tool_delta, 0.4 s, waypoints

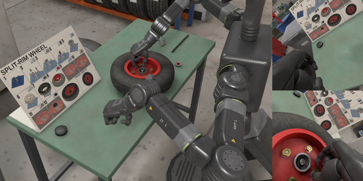R 13 857 1160, 0 100 0, -98 0 -21, 13, tips 14 26 125, 15 63 125, 6 44 74, -10 40 66, -21 39 60. L -65 771 698, -1 100 0, 92 1 -39, 9, tips 18 -30 106, 18 -65 108, 6 -43 74, -10 -40 66, -22 -39 59. Base. Camera 940, 0 66 75, 100 0 0

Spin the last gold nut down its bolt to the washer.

R501501500500500500490t505510498i500500500m500500500r500500500l500500500 L499500500500500500501t500500500i500501500m500500500r500500499l500500499 B500500500
